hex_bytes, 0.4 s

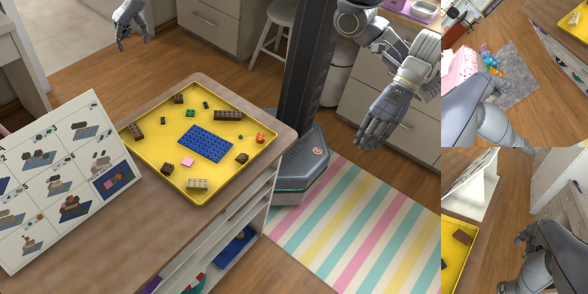R -257 669 980, 7 99 -12, -81 -2 -58, 46, tips 15 5 124, 16 88 125, 6 44 75, -10 40 66, -22 39 60. L 410 687 641, 0 100 0, 68 0 74, 96, tips 15 12 123, 21 -106 124, 4 -106 125, -13 -107 122, -28 -104 102. Base. Camera 916, 2 77 64, 100 -3 0

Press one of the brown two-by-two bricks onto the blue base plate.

B4E8E1A877649BEAE5BF47FF8BC7F68007507F78018097DF8007FF7E980A8007E7800800800800800800000800800800800800800800800800800800800800800800800800800
